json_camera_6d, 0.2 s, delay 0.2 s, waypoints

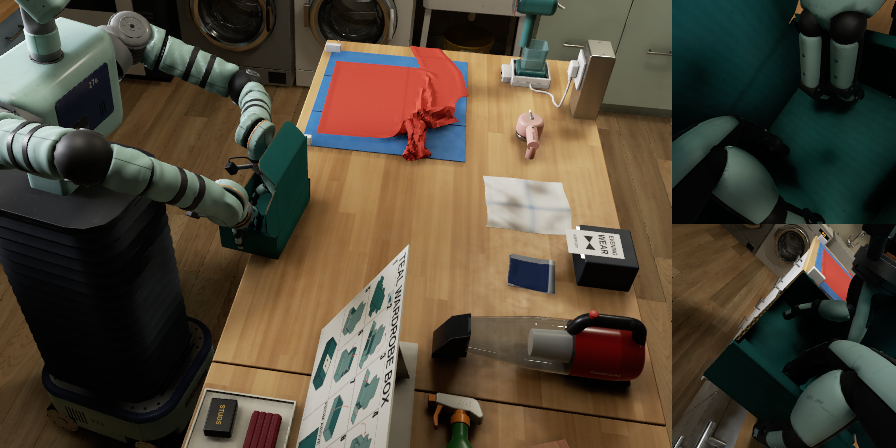R -196 33 1487, -4 76 65, 37 -59 72, 42, tips 13 16 104, 18 69 105, 3 71 105. L -159 -31 1581, -34 59 73, -83 -55 5, 60, tips 13 -3 105, 18 -75 105, 3 -76 105. Base. Camera 1966, 2 -74 -67
{"right": {"position": [-0.196, 0.033, 1.487], "rotation": [-0.926, -0.274, 0.258, 0.374, -0.589, 0.717], "gripper": 0.042, "thumb": [0.013, 0.016, 0.104], "index": [0.018, 0.069, 0.105], "middle": [0.003, 0.071, 0.105]}, "left": {"position": [-0.159, -0.031, 1.581], "rotation": [-0.434, 0.594, -0.678, -0.834, -0.550, 0.052], "gripper": 0.060, "thumb": [0.013, -0.003, 0.105], "index": [0.018, -0.075, 0.105], "middle": [0.003, -0.076, 0.105]}, "base": [0.000, 0.000, 0.000]}

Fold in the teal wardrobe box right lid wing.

{"right": {"position": [-0.202, 0.004, 1.458], "rotation": [-0.783, -0.516, 0.347, 0.609, -0.520, 0.599], "gripper": 0.043, "thumb": [0.013, 0.012, 0.104], "index": [0.018, 0.066, 0.105], "middle": [0.003, 0.067, 0.105]}, "left": {"position": [-0.162, -0.024, 1.593], "rotation": [-0.430, 0.599, -0.675, -0.821, -0.571, 0.016], "gripper": 0.064, "thumb": [0.013, -0.003, 0.105], "index": [0.018, -0.083, 0.104], "middle": [0.004, -0.076, 0.106]}, "base": [0.000, 0.000, 0.000]}
